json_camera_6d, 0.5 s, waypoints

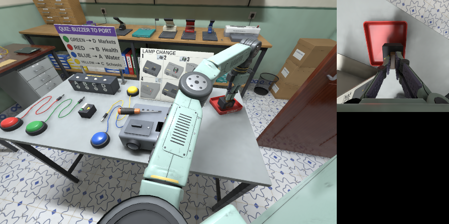R 330 -89 713, 0 71 70, 28 68 -68, 11. Base. Head -27 45. Camera 541, 0 -71 -71
{"arm": {"position": [0.330, -0.089, 0.713], "rotation": [0.960, -0.195, 0.199, 0.279, 0.676, -0.682], "gripper": 0.011}, "base": [0.000, 0.000, 0.000], "head": [-0.470, 0.784]}

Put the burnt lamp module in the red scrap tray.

{"arm": {"position": [0.329, -0.071, 0.732], "rotation": [0.959, -0.199, 0.202, 0.284, 0.679, -0.677], "gripper": 0.030}, "base": [0.000, 0.000, 0.000], "head": [-0.469, 0.784]}
